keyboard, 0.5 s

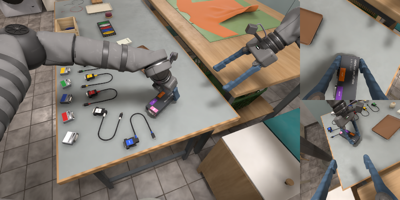R 271 426 443, -63 78 -4, -7 0 100, 92. L 88 550 474, 28 90 32, 74 1 -67, 59. Camera 600, 0 79 62, 100 0 0

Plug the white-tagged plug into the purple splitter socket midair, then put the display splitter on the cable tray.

L> d7 f1 s7 e20 x10
